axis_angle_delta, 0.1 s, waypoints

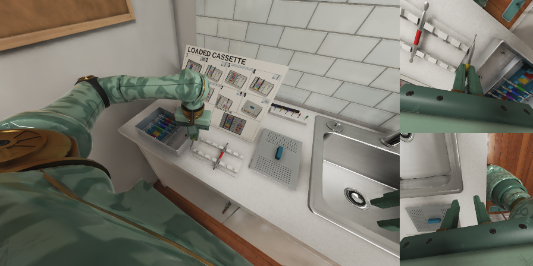R 364 -230 169, 0 0 -100, -99 -17 0, 30. L 379 235 67, 0 0 -100, -36 93 0, 6. Base. Head 34 50. Camera 128 42 465, 53 36 -77, 55 -83 0

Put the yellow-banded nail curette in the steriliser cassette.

right position: 0.1 0.0 0.1; rotation: 0.10 0.30 0.95 0.6
left position: -1.7 6.1 1.0; rotation: 0.01 0.01 1.00 25.8; gripper: 0.0
base: -0.1 0.0 0.0
